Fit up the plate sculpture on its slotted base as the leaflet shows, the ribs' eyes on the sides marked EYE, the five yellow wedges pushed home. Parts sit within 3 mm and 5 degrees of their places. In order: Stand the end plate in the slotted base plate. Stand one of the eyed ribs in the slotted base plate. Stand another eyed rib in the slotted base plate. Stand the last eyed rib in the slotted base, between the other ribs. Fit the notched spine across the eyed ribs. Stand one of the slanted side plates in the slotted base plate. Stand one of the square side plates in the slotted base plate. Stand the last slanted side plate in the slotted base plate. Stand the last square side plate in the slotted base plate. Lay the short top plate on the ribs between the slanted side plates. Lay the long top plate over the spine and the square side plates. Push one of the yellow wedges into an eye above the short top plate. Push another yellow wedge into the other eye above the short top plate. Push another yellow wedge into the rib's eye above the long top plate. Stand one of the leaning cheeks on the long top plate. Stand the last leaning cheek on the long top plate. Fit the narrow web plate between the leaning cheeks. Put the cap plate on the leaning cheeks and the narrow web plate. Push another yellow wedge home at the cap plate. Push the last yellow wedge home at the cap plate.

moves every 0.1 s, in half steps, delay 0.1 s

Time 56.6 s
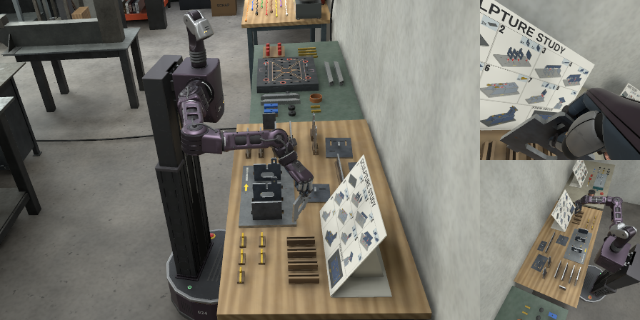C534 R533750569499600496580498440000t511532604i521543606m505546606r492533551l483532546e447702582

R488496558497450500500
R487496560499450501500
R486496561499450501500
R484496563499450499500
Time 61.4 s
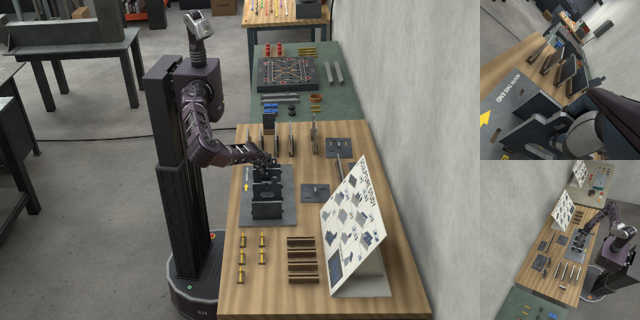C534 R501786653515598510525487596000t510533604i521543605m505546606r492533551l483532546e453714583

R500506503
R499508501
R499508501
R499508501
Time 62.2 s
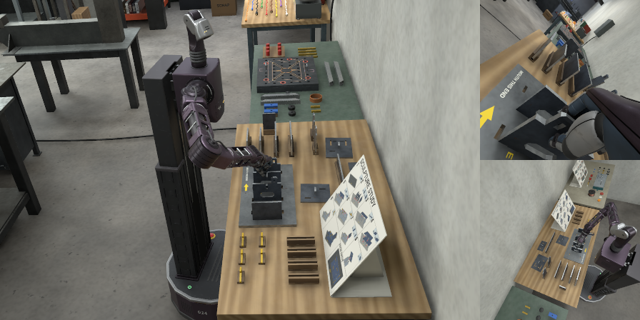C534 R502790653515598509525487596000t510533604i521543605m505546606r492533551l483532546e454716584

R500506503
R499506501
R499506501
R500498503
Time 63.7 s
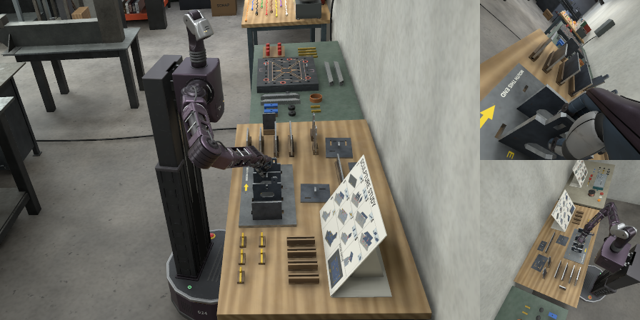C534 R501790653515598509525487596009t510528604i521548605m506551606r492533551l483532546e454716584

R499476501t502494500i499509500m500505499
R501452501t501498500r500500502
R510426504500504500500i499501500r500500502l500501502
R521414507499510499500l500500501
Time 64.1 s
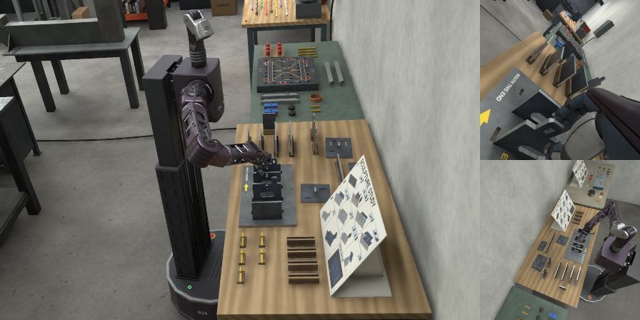C534 R502780653516598509527487595022t512522604i520556605m506556605r492533554l482532549e451712583

R553428512494526497500l500500501
R584452514491540495500r500500501
R605478518491550495500
R609492519491552492500
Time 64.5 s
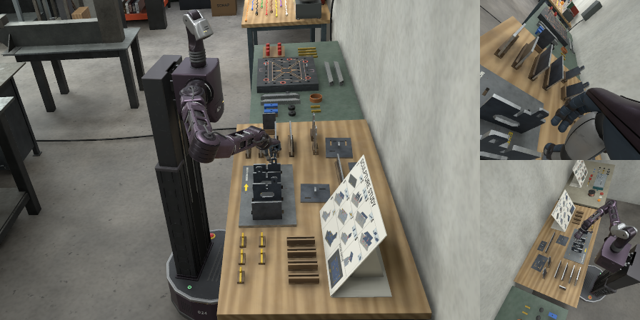C534 R519771655519598498551491585022t512522604i520556605m506556605r492533555l482532550e459710584

R612498519491554492500
R611498521490556493500e596528542
R609500519489554495500e599526553
R611500521489554495500e600522563
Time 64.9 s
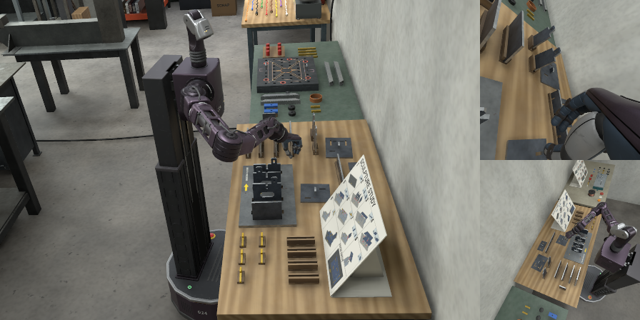C534 R541771657520597484579494561022t512522604i520556605m506556605r492533555l482532550e478716592

R609502519489554497500e598518572
R609502519487554499500e595512580
R611506518487554499500e592514594
R611516518486552500500e585516604
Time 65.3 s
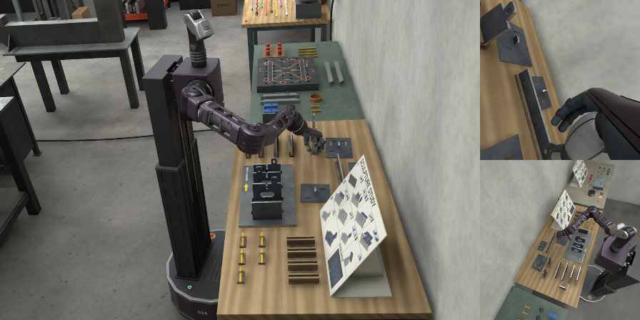C534 R561771660513595472594497533022t512522604i520556605m506556605r492533555l482532550e497718608

R608538518487552502500e576526615
R598562517489548503500e563534622
R577582513490538502500
R553588509493526502500
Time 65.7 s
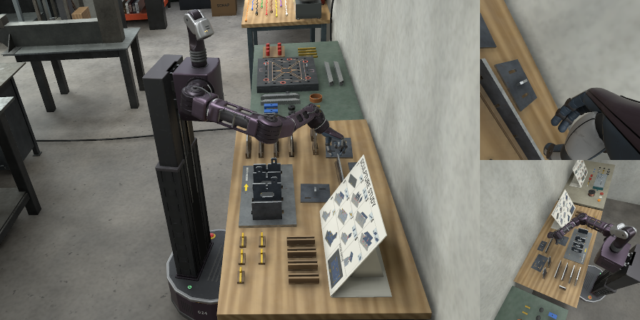C534 R582784662500593462600500499022t512522604i520556605m506556605r492533555l482532550e510724631

R527582507494514500500
R511568503497506500500
R500542500
hold
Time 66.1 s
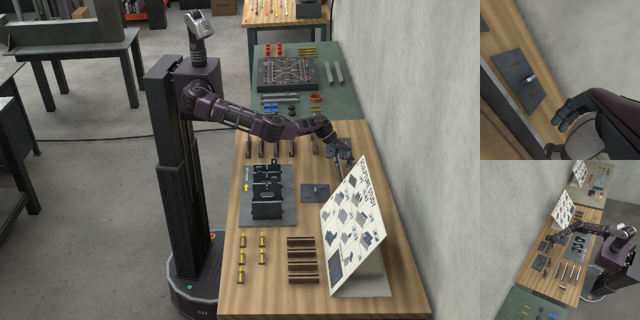C534 R584795663497592461600500495022t512522604i520556605m506556605r492533555l482532550e511732641

hold
hold
hold
hold
R497514500
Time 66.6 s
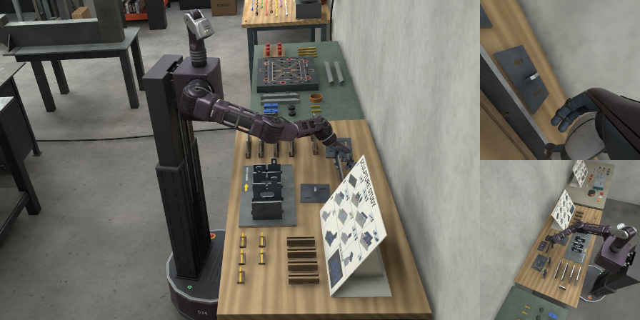C534 R584795663498592461600500495022t512522604i520556605m506556605r492533555l482532550e511732641

R497528497
R499534499
R499528501
R497518503
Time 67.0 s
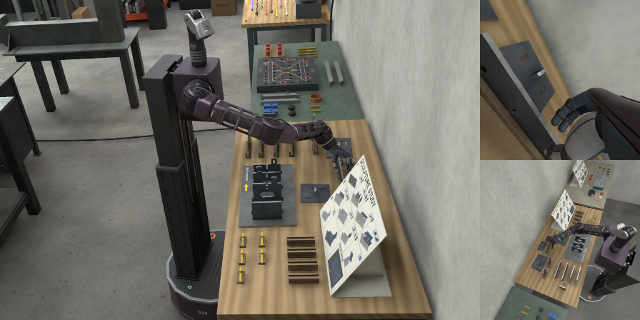C534 R584802662497592461600501495022t512522604i520556605m506556605r492533555l482532550e510736644

hold
hold
hold
R499500501t500504500i500496500m500495500
hold
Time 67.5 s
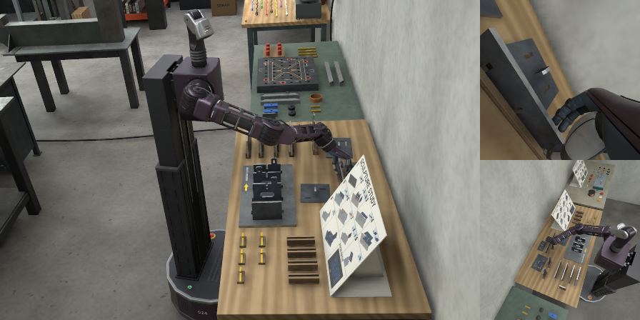C534 R584802662498592461600500495018t512524604i520554605m506554605r492533555l482532550e510736644

R499500501i500496500m500495500
Rt500503500i500496500m500495500
Rt500503500i500496500m500495500
Rt500503500i500496500m500495500
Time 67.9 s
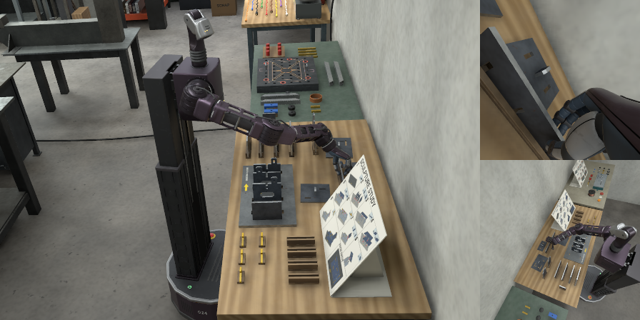C534 R584802662498592461600500495008t512528604i520550605m506548605r492533555l482532550e510736644

Rt500503500i500495500m500495500
Rt500504500i500495500m500495500
Rt500499500i500495500m500499500
Rt501507498i499496499m499495498
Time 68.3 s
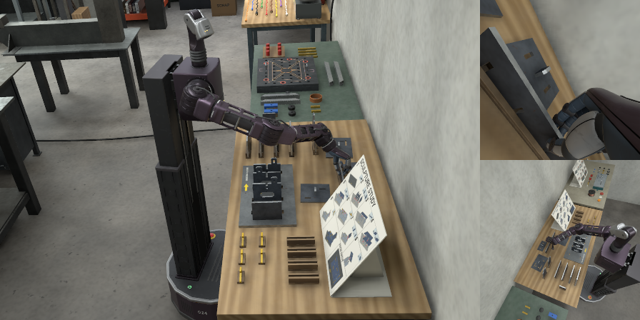C534 R584802662498592461600500495004t512528605i521545606m506545606r492533555l482532550e510736644

Rt503525489i497489495m498487493r500501498l500501499
Rt506539477i495483490m498481487r500500497l500500498
Rt507541472i495480488m497479485l501500498
Rl501499497
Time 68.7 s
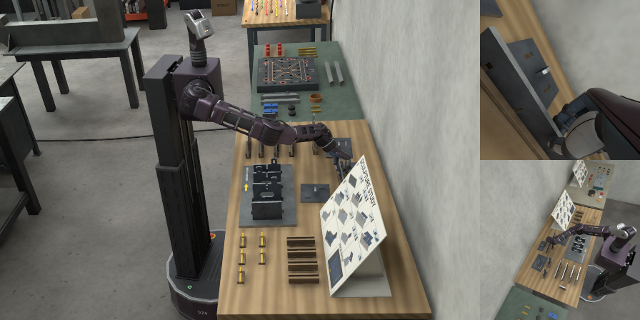C534 R584802662498592461600500495000t512531604i520544605m506544605r492533553l482533548e510736644

hold
hold
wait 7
R499494501
R499488501
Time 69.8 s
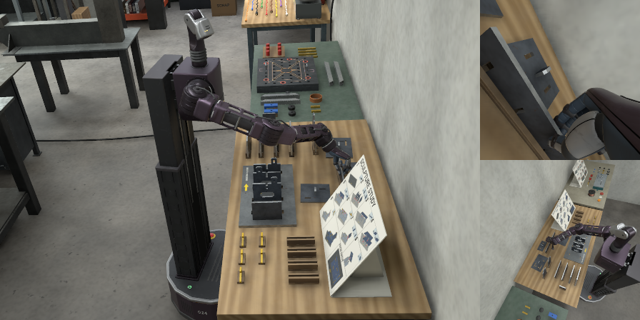C534 R584802662498592461600500495000t512532603i519544605m505544605r492533552l483532546e510736644

R499462501
R497430503e509458470
R497400503e512442464
R497380503e511436466
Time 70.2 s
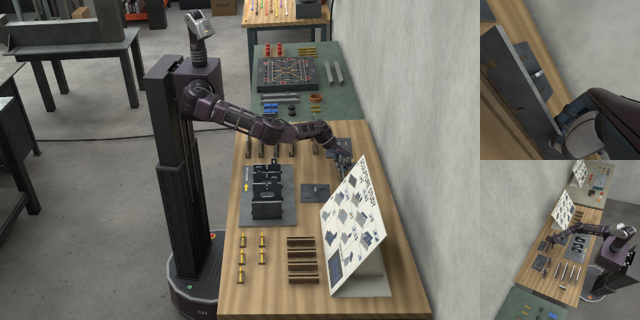C534 R584791662498592461600500495000t513532603i519545605m505544605r492533552l483532546e511730639

R499366504e509424470
R499360504e514398480
R499360504e512372487
R497362500e503362494
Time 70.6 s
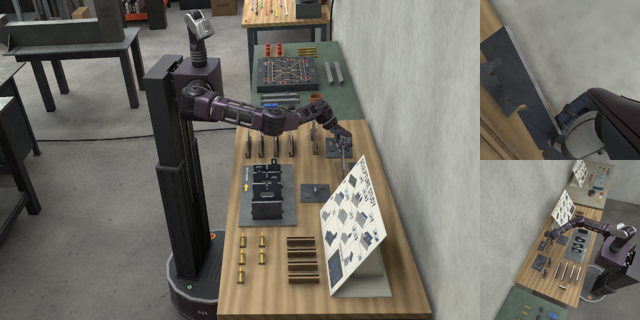C534 R584769662498592461600500495000t513532603i519545605m505544605r492533552l483532546e513711634

R490366485e488368486
R479378464500502497500e474384469
R463418429e459426436
R450456399500500497500e444462408
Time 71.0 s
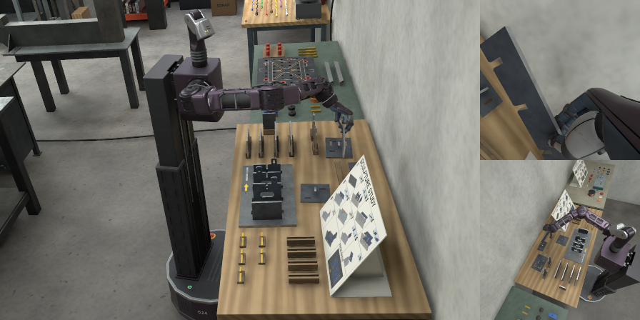C534 R582745657499592461600499495000t513532603i519545605m505544605r492533552l483532546e509689627

R444484382500500497500e433484397
R441492379e426492401
R441494382499500499500e420500407
R441494385499500496500e416508414
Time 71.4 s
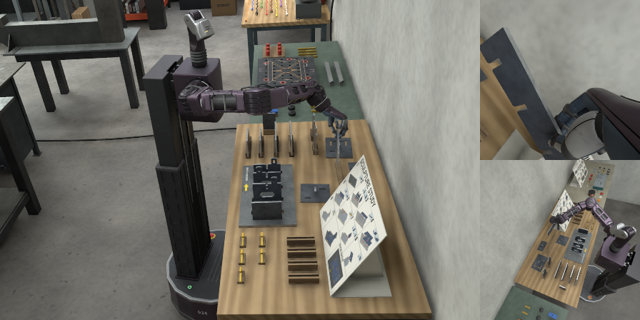C534 R571742633501592461600497495000t513532603i519545605m505544605r492533552l483532546e494687607

R441496385e409510421
R443502387500502497500e412516432
R456532413e437526453
R472566445499500499500e464538471
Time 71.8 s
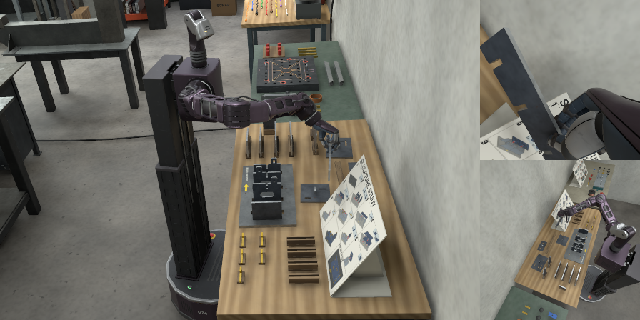C534 R560743610503592461600494494000t513532603i519545605m505544605r492533552l483532546e477691593

R488584478e488542486
R496576496e506538497
R497546506e506522500
Re504508501
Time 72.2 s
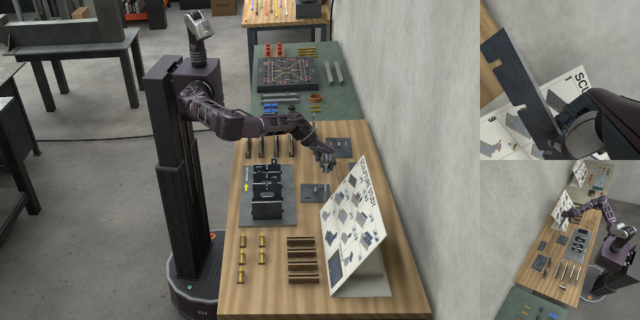C534 R558759605503592461600494495000t513532603i519545605m505544605r492533552l483532546e477698591

R496496504
hold
hold
B497501500
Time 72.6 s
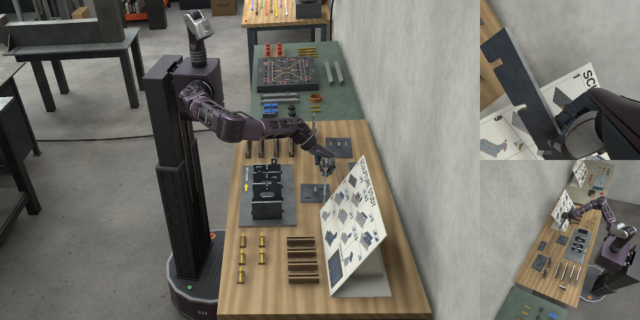C534 R557760605503592461600494495000t513532603i519545605m505544605r492533552l483532546e477698591

B489504500
B477508500
B465513499
B455516499
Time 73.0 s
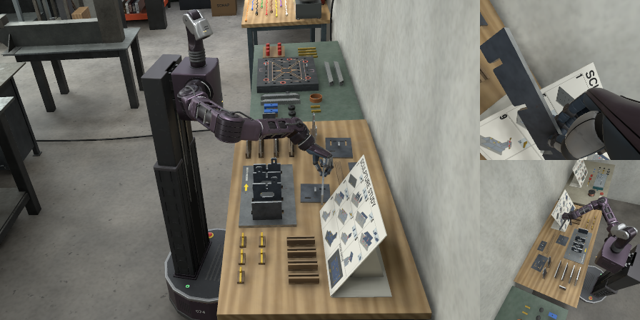C534 R552761608503592461600495495000t513532603i519545605m505544605r492533552l483532546e469698597

B448519499
B444521500
B443521500
B443520499
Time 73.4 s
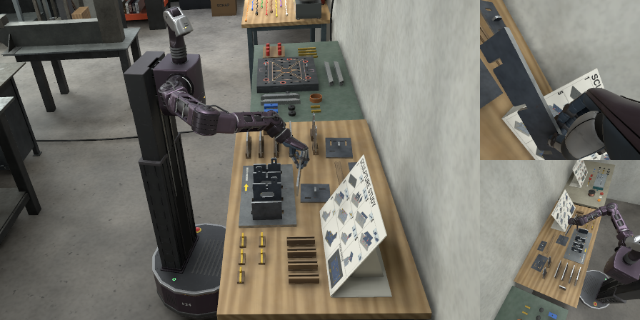C534 R530760623503592460600494494000t513532603i519545605m505544605r492533552l483532546e448698611

B446519499
B452517499
B461514500
B471511500
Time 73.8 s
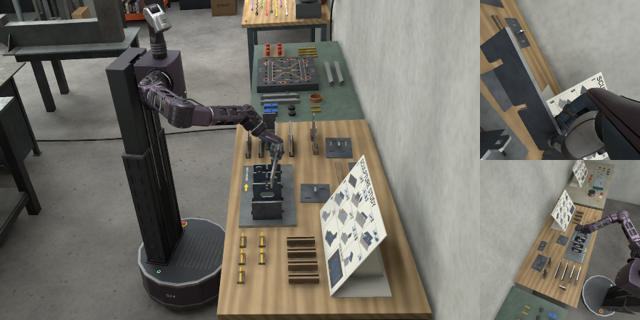C534 R510760636503592460600494494000t513532603i519545605m505544605r492533552l483532546e428698624

B483507500
hold
hold
hold
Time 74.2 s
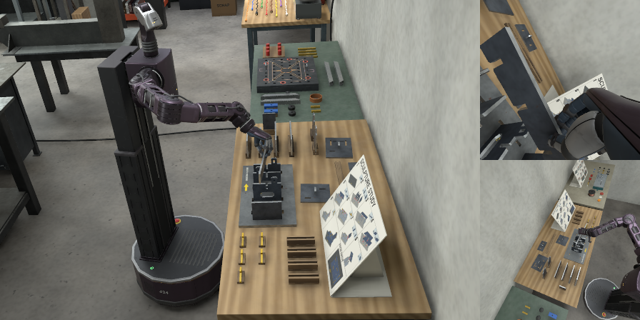C534 R505760640503592460600494494000t513532603i519545605m505544605r492533552l483532546e425698627

hold
hold
hold
hold
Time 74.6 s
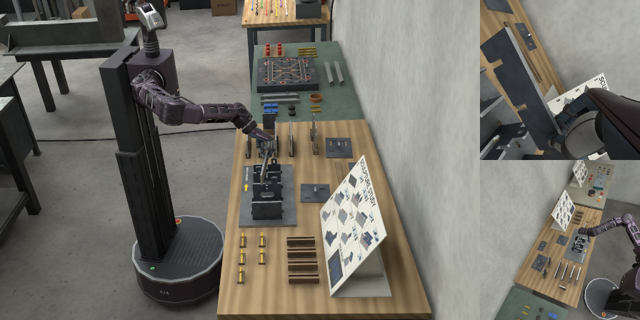C534 R505760640503592460600494494000t513532603i519545605m505544605r492533552l483532546e425698626

hold
hold
hold
hold
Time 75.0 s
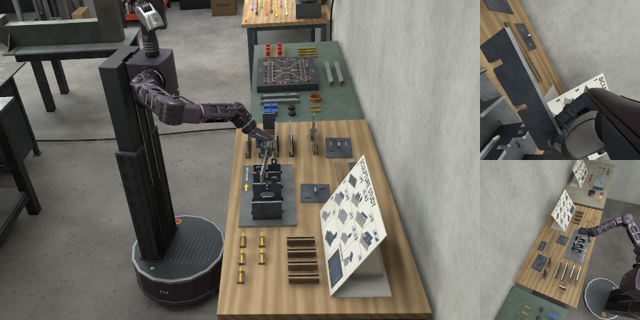C534 R505760639503592461600494494000t513532603i519545605m505544605r492533552l483532546e425698627

R496504507
R497514509
R497528509
R497536506
R499534504
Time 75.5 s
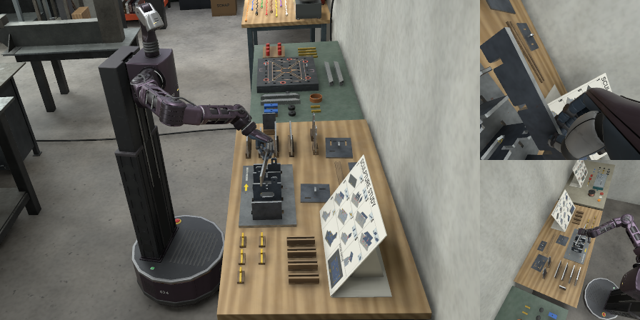C534 R505766640503592461600494494000t513532603i519545605m505544605r492533552l483532546e426701627

R499524504
R499510504
R497500503
hold
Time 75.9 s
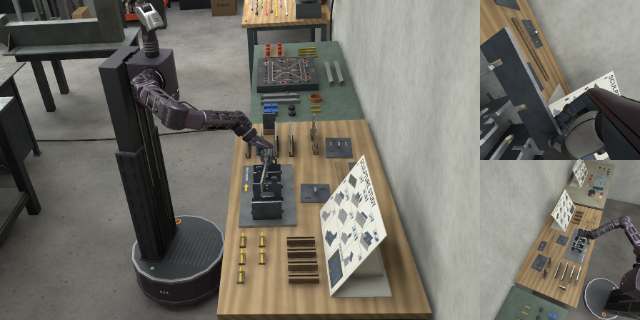C534 R505770640503592461600494494000t513532603i519545605m505544605r492533552l483532546e427703627

hold
R497502503500490500500
R497510503500482500500
R496518502500480500500
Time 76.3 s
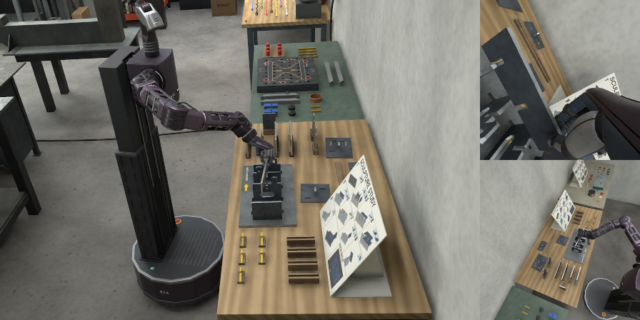C534 R505771640505592461600494500000t513532603i519545605m505544605r492533552l483532546e426704627

R496522502500484500500
R497526503
R499526504e506510503
R499516504
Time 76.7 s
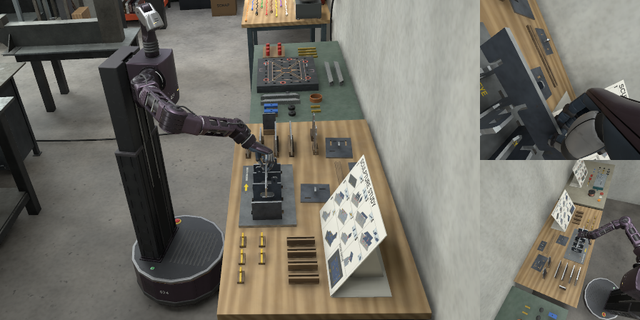C534 R505777640508592462600495507000t513532603i519545605m505544605r492533552l483532546e425707626

hold
hold
hold
hold
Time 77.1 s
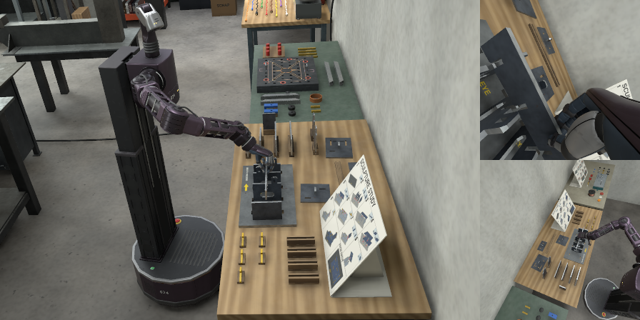C534 R505778640508592461600495507000t513532603i519545605m505544605r492533552l483532546e426707627

R499496504
R499500504499498499500
R499502504
R497504503500498500500
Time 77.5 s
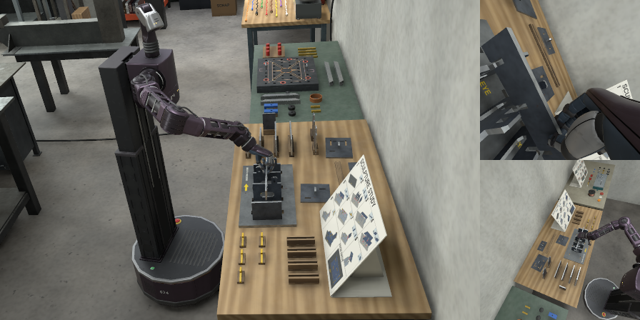C534 R505779640509592461599494508000t513532603i519545605m505544605r492533552l483532546e426708627

R497506503
R496508504
R499508504
R499506504
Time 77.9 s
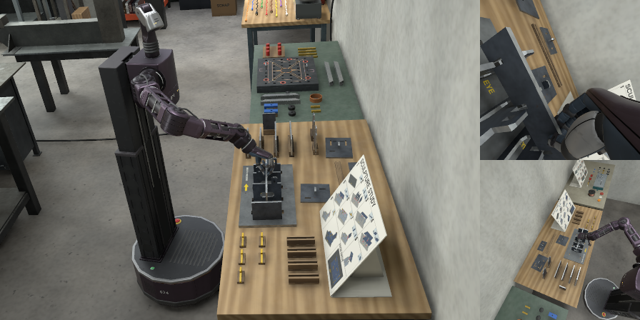C534 R505781640509592462599494509000t513532603i519545605m505544605r492533552l483532546e426709627

R499506504
R497508503
R497508503
R497508503
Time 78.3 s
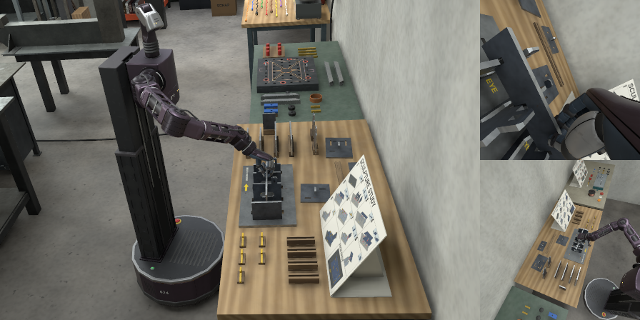C534 R505784640508592461599494508000t513532603i519545605m505544605r492533552l483532546e426711627

R499506504
R499506504
R499506504
R497508503
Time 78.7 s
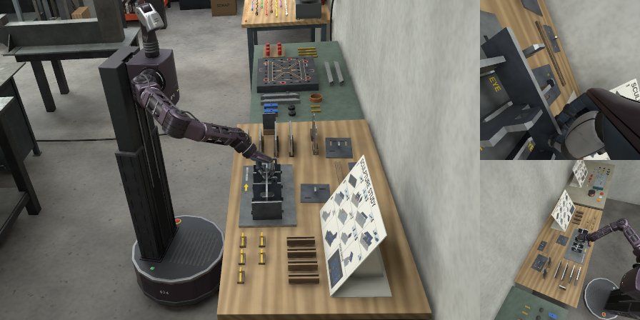C534 R505787640508592462599494508000t513532603i519545605m505544605r492533552l483532546e427712628

R497508503
R497508503
R499506504
R499506504
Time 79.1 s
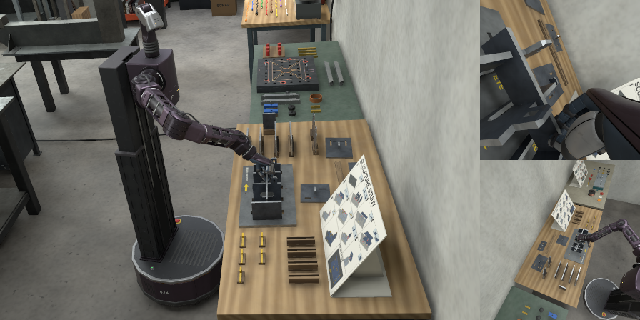C534 R505789640508592462599494509000t513532603i519545605m505544605r492533552l483532546e427714628

R497506503
R497506503
R499506501
R497504503
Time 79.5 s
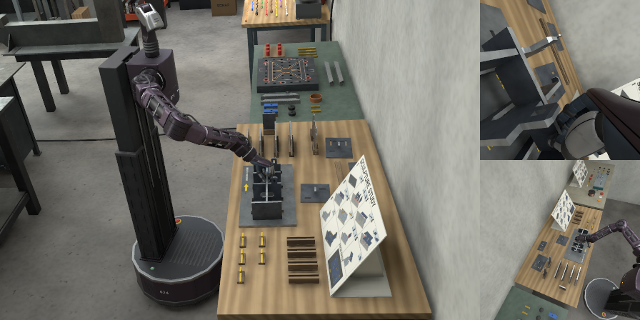C534 R505791640509592461599494508000t513532603i519545605m505544605r492533552l483532546e427715628

hold
hold
R499504501t503522489i498489495m499489493
Rt501500500i500500501m500499500
Rt500498500i500502500m501502500
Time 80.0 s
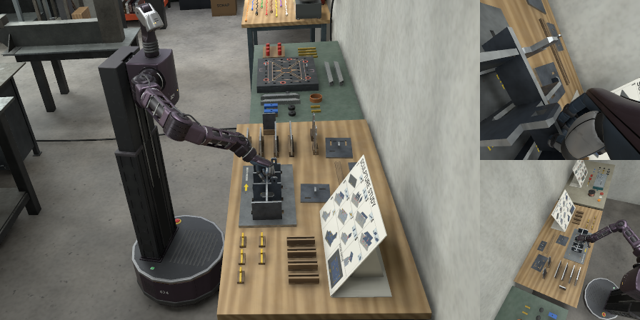C534 R505791640509592461599494509001t513531603i519546606m504545605r492533552l483532546e428715628

Rt500496500i500504500m501504500
R496502502t500491500i500510499m500512499r500500501l500500501
R496496502t500490500i500510499m500512499r500500502l500500502
R497474503t500495501i501506500m500507500l500500502e494478494
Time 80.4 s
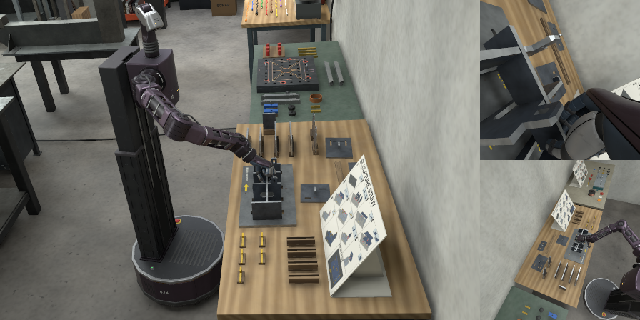C534 R505791640509592462599494509022t513522604i519556605m505556605r492533553l483532547e427715628

R499452507l500501502e491464492
R499428521503500500500t500501501r499500501l500501502e491456492
R497416541504502501500m500499500e497454494
R496422574509504503500t500501500r500501501e511462505
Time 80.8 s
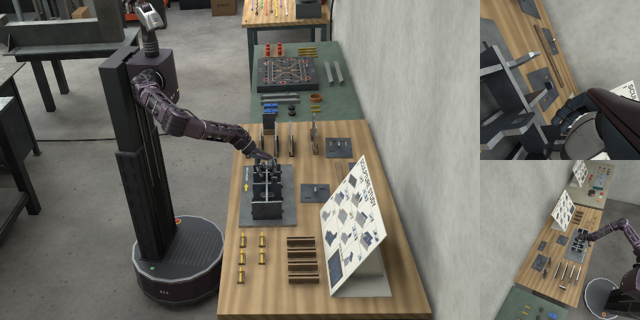C534 R505779644509593463599494508022t513522605i520557605m505557605r492533555l482533549e426707627

R497440602511504503500e526472516
R499464620516504504500e545484529
R497484625516504504500e552494536
R496494626516506504500e556506543
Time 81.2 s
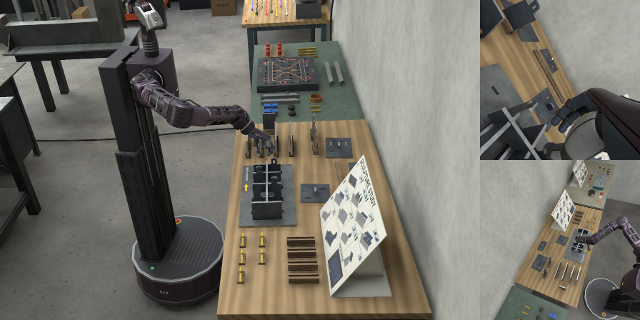C534 R504770669505596473600496504021t513522604i520557605m505556605r492534555l482533550e434703632

R496500629516506504500e558512547
R496500629517504502500e561510558
R496498629517504502500
R495498627517504502500
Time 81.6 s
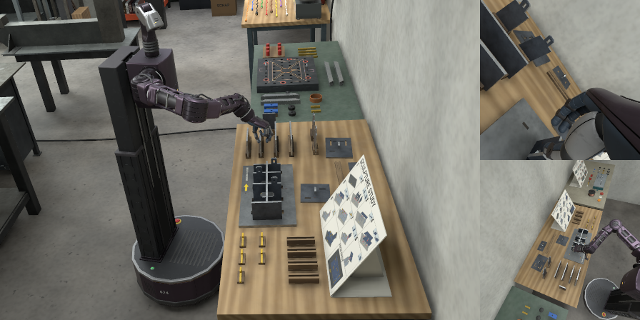C534 R503770692503598483600497501021t513522604i520557605m505556605r492534555l482533550e446706643

R497498627517506502500e558498575
R496500629517506502500
R496504626516504501500
R494524613513504501500e543498585
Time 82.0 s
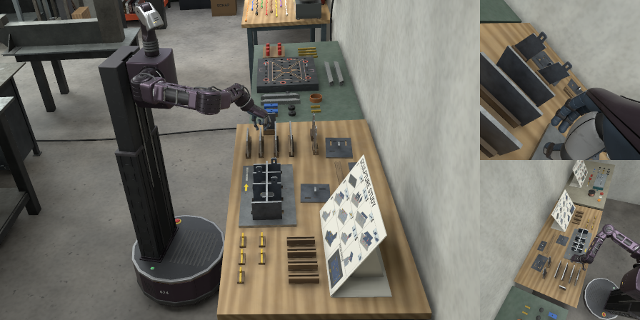C534 R503771717500600494600499497021t513522604i520557605m505556605r492534555l482533550e457707659

R495542592511504500500
R497552558508502500500
R498552528
R499534507
